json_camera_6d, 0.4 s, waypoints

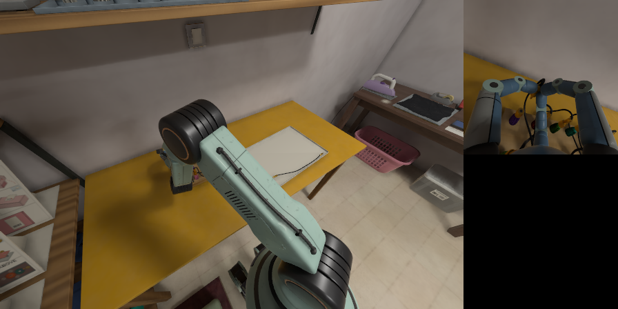R -294 -35 773, -40 -58 71, 92 -30 26, 5, tips 0 -15 131, 7 5 130, -7 5 130. Base. Head -34 49. Camera 713, 0 -66 -75
{"arm": {"position": [-0.294, -0.035, 0.773], "rotation": [-0.060, -0.754, -0.654, 0.916, -0.301, 0.264], "gripper": 0.005, "thumb": [0.000, -0.015, 0.131], "index": [0.007, 0.005, 0.130], "middle": [-0.007, 0.005, 0.130]}, "base": [0.000, 0.000, 0.000], "head": [-0.594, 0.852]}

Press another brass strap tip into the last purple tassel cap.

{"arm": {"position": [-0.294, -0.031, 0.777], "rotation": [-0.060, -0.737, -0.673, 0.916, -0.308, 0.256], "gripper": 0.000, "thumb": [0.000, -0.005, 0.127], "index": [0.003, -0.005, 0.123], "middle": [-0.006, -0.004, 0.126]}, "base": [0.000, 0.000, 0.000], "head": [-0.593, 0.851]}
